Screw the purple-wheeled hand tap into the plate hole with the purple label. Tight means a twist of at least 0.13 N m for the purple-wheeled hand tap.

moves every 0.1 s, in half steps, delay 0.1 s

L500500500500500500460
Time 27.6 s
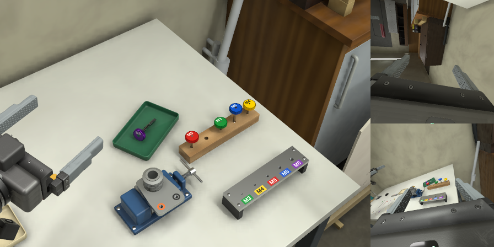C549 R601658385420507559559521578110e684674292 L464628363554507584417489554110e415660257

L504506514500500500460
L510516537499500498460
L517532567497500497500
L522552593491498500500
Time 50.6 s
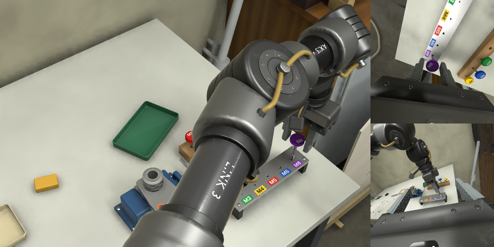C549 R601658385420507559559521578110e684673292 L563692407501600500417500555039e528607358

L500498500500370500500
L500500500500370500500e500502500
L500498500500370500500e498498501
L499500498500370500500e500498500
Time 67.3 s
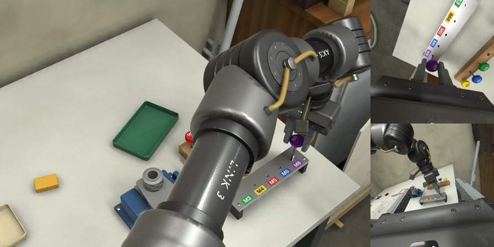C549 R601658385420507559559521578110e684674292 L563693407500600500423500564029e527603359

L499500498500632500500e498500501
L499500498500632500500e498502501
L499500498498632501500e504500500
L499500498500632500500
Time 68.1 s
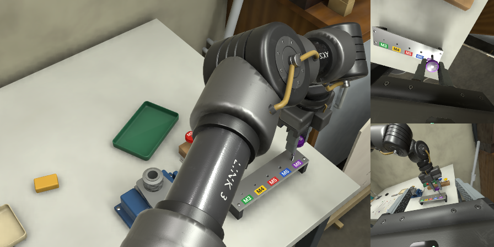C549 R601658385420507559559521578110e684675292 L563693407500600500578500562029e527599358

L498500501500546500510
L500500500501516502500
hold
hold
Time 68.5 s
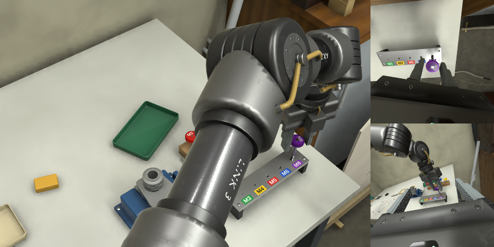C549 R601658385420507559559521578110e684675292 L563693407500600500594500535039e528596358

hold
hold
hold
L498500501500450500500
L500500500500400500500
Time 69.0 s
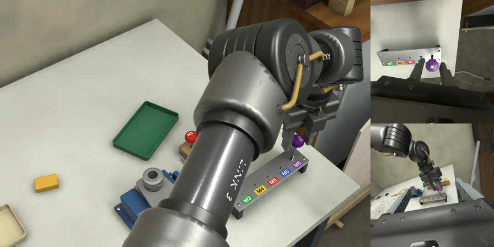C549 R601658385420507559559521578110e684675292 L563693407500600500593500537039e528596358

L499500498500372500500e494538507
L499500498500370500500
L497500499500370500500
L498502501500368500500
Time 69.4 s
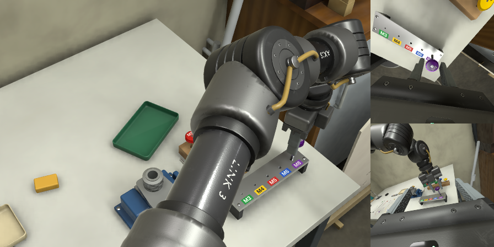C549 R601658385420507559559521578110e684674292 L563693407500600500545500589039e527602359

L500500500500370500500
L499500498500370500500
L499500498500368500500e502514499
L497500499500368500500e500504500
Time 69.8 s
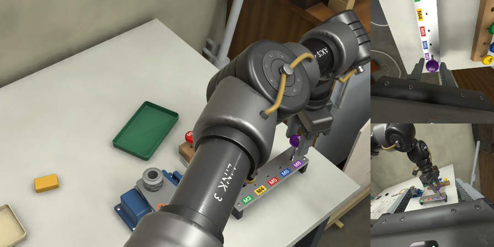C549 R601658385420507559559521578110e684674292 L563693407500600500448500586039e528608358

L500500500500370500500e501500497
L500500500500370500500e500498500
L500500500500370500500e500500500
L500498500500368500500e500500500
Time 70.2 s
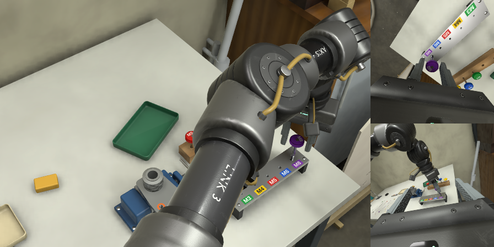C549 R601658385420507559559521578110e684674292 L563693407500600500401500515039e528608358

L500500500500366500500e502500499
L499502498500368500500e500500500
L500498500500368500500e500498500
L499500498500368500500e500500500
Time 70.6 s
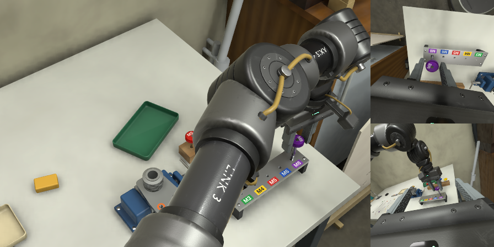C549 R601658385420507559559521578110e684674292 L563693407500600500419500441039e528608358

L499500498500370500500e500502500
L500500500500368500500e500498500
L500500500500368500500e500498500
L500498500500370500500e499498498
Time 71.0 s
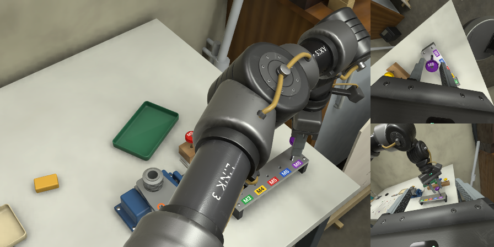C549 R601658385420507559559521578110e684675292 L563693407500600500506500400039e528608358

L500498500500368500500e502498499
L497500499500370500500e500502500
L500500500500370500500e502498499
L500500500500378500486e502498499
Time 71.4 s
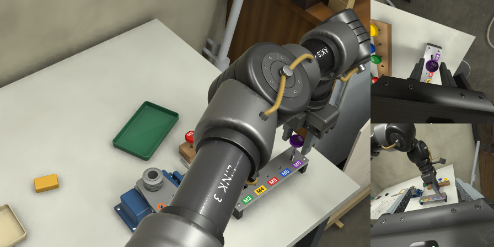C549 R601658385420507559559521578110e684674292 L563693407500600500574500433039e528608358

L500500500500416500500
hold
hold
L500500500499508498500
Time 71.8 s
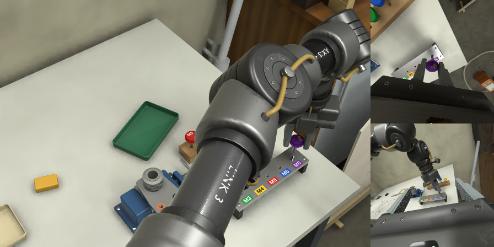C549 R601658385420507559559521578110e684674292 L563693407500600500599500485029e529608358

L500500500499550498495
L500500500499596498500
L500500500500624500500
L500500500500628500500
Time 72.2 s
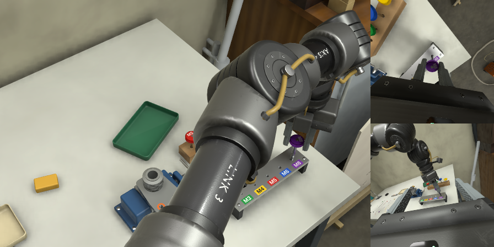C549 R601658385420507559559521578110e684674292 L563693407500600500590500456029e528606358

L500500500500630500500e496482502
L500500500500630500500e498494501
L500500500500632500500e500500500
L500500500500632500500e501504497
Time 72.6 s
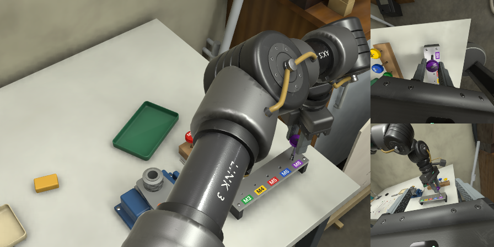C549 R601658385420507559559521578110e684675292 L563693407500600500513500401029e527603359

L500500500500632500500e501504502
L499500498500630500500e498502501
L499500498500632500500e496496502
L499500498500632500500e497498499
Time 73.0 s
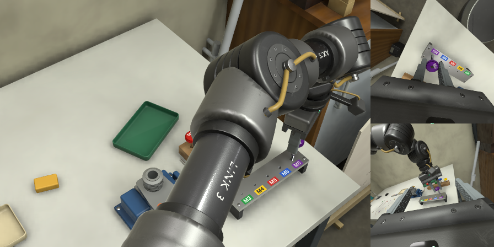C549 R601658385420507559559521578110e684674292 L563693407500600500439500420029e527603359

L499500498500632500500e499502498
L499500498500632500500
L499500498500630500500e499498498
L499500498500630500500e499504498
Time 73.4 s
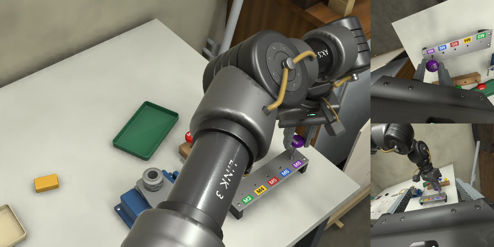C549 R601658385420507559559521578110e684674292 L563693407500600500400500498029e527603359

L499500498498630501500e504506500
L499500498500632500500e499502498
L499500498500634500500e500504500
L499500498500632500500
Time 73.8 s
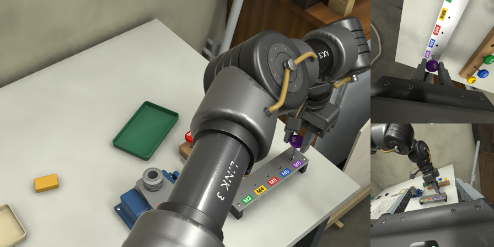C549 R601658385420507559559521578110e684674292 L563693407500600500435500576029e527603359

L499500498500632500500e499496498
L499500498500632500500e498502501
L500500500500630500500
L500500500500632500500
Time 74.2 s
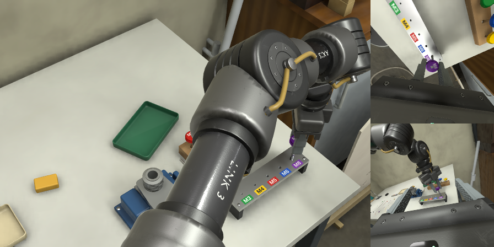C549 R601658385420507559559521578110e684674292 L563693407500600500529500596029e527602359

L500500500500632500500
L500500500500624500500
L500500500500588500500
L500500500500546500510
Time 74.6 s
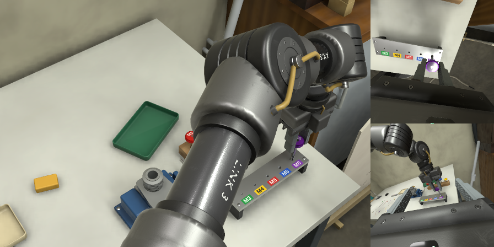C549 R601658385420507559559521578110e684674292 L563693407500600500587500549029e527598358

hold
L500500500500504500500
hold
hold
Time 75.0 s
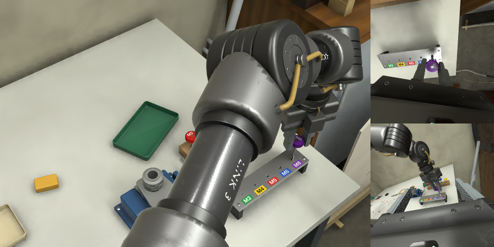C549 R601658385420507559559521578110e684674292 L563693407500600500595500530029e527597358

hold
hold
hold
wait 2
L500500500500450500500
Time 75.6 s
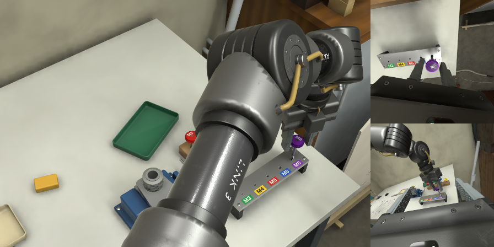C549 R601658385420507559559521578110e684674292 L563693407500600500595500530039e527597358

L500500500500400500500
L499500498500370500500
L498498501500368500500
L498500501500366500500
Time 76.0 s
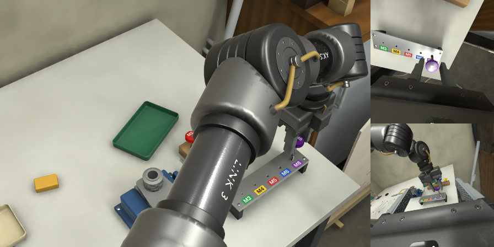C549 R601658385420507559559521578110e684674292 L563693407500600500558500581039e526601359

L500500500500368500500
L499500498498368501500e512538497
L499500498498370501500
L499500498499370503500e511514495
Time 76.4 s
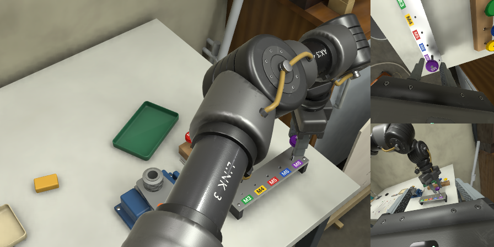C549 R601658385420507559559521578110e684674292 L563693407501600500483500599039e527606359

Re502498499 L500500500501370502500
L500500500501368502500e500494500
L500498500500366500500
L499502498500368500500e500502500
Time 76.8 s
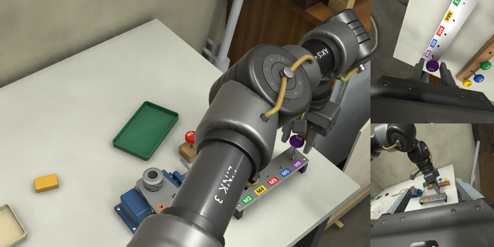C549 R601658385420507559559521578110e685675292 L563693407500600500408500539039e528608358

L500498500500366500500e500498500
L497500499500368500500e495496502
L499502498500370500500e498504501
L500500500500368500500e497500499
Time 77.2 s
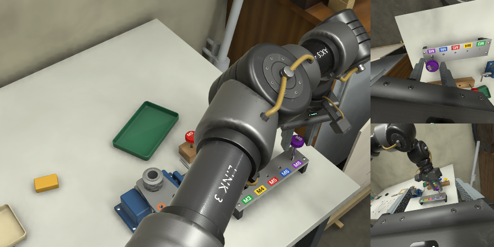C549 R601658385420507559559521578110e684674292 L563693407500600500412500452039e528608358

L500500500500366500500e500500500
L500498500500368500500e498498501
L499500498500368500500e500500500
Re501504502 L499500498498368501500e502500499
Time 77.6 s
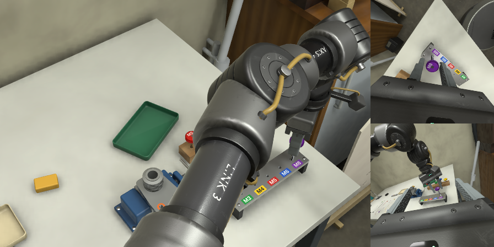C549 R601658385420507559559521578110e684674292 L563693407500600500482500402039e528608358

L498498501500368500500e500500500
L500500500500366500500e498502501
L500498500500366500500e497498499
L499502498498368501500e504498498
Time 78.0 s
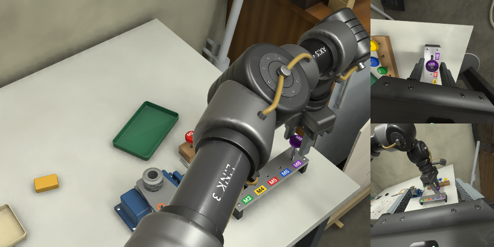C549 R601658385420507559559521578110e684674292 L563693407500600500557500418039e528608358

L500498500500376500486
L500500500500416500500e502504499
hold
hold
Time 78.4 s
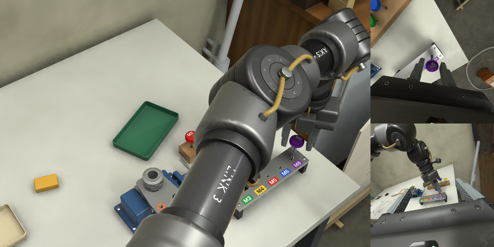C549 R601658385420507559559521578110e684674292 L563693407500600500598500482035e528609358

L500498500500500500500
hold
L500498500500508500495
L500498500500550500500
L500498500500596500500
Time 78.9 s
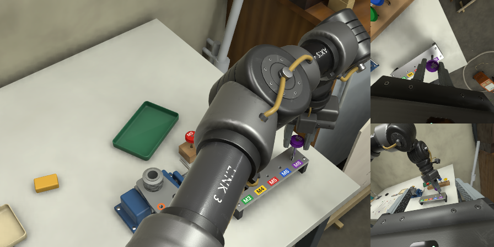C549 R601658385420507559559521578110e684674292 L563693407500600500598500481029e528608358

L500500500500624500500
L500500500500630500500
L500500500500632500500
L500500500500632500500e498490501
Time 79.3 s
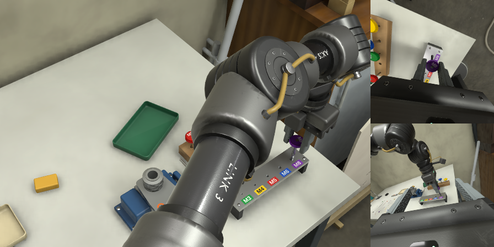C549 R601658385420507559559521578110e684674292 L563693407500600500563500422029e527605358

L500500500500632500500e500500500
L500500500500630500500e501506497
L500500500500632500500e501502502
L500500500500630500500e501500502
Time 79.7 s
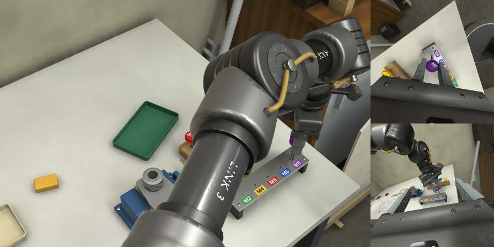C549 R601658385420507559559521578110e684674292 L563693407500600500468500405029e527603359

L499500498500630500500e498500501
L499500498500632500500e497500499
L499500498500632500500e498502501
L499500498500632500500e499500498
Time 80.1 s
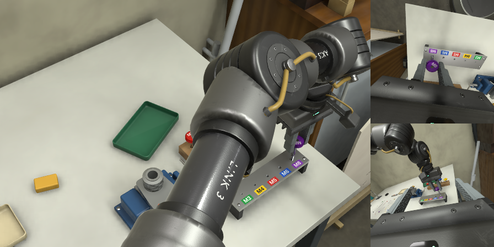C549 R601658385420507559559521578110e684674292 L563693407500600500406500465029e527603359

L499500498500632500500e499500498
L499500498500632500500e499498498
L499500498500632500500e499498498
L499500498500630500500e499500498
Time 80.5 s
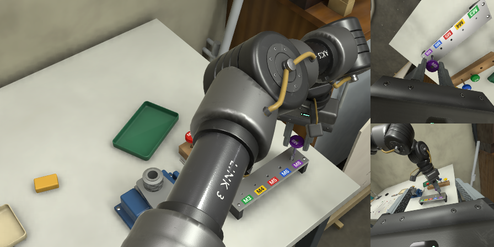C549 R601658385420507559559521578110e684674292 L563693407500600500409500541029e527603359

L499500498500630500500e499502498
L499500498500632500500e499502498
L499500498500634500500e498502501
L499500498500632500500e498500501
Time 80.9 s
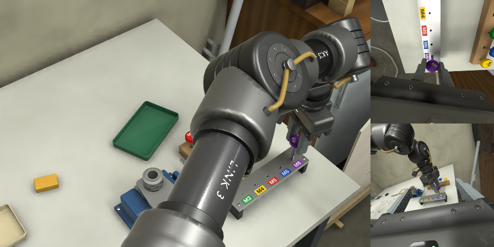C549 R601658385420507559559521578110e684674292 L563694407500600500473500596029e527603359

L497500499500632500500
L498500501500632500500
L498500501500632500500
L498500501500624500500
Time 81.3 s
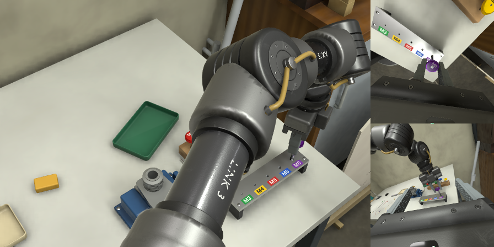C549 R601658385420507559559521578110e684674292 L563694407501600500567500574029e527600358

L500500500500588500500
L499498498500548500510
L499498498500518500510
L499498498
